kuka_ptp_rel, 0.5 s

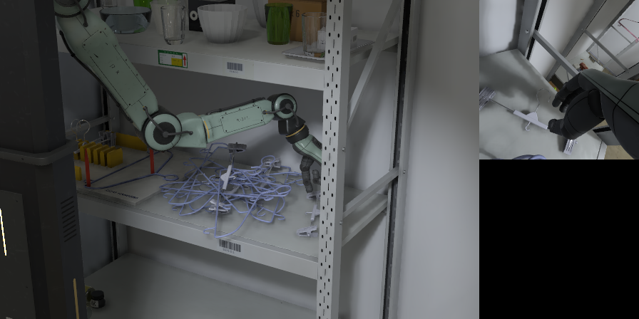R joints 39 25 73 -17 -71 42, 563 -438 100, 5 11 -99, 21 -97 -9, 26, tips 20 34 149, 31 79 150, 8 78 150, -13 48 79. Torso joints 715. Base. Camera -1274 -1101 901, 84 41 -35, 44 -90 -1

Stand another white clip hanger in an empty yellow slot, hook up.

PTP_REL {A1 2.10, A2 -2.84, A3 -3.46, A4 6.41, A5 24.25, A6 -23.77}
GRIP(13.8)
SET_thumb({thumb_x 0.2, thumb_y 0.6, thumb_z -0.2})
SET_index({index_x 0.0, index_y -0.6, index_z -0.3})
SET_middle({middle_x 0.0, middle_y -2.7, middle_z -0.3})
SET_ring({ring_x 0.0, ring_y 0.1, ring_z 0.9})
